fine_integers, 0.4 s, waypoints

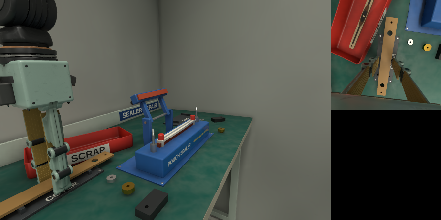R 799 263 35, 0 0 -100, -100 0 0, 54. Camera 404 424 257, 52 -82 -23, -85 -53 -3
79906,26291,3518,22172,-22216,17,5382

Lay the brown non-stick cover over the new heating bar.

79881,26283,3546,22185,-22234,31,1382
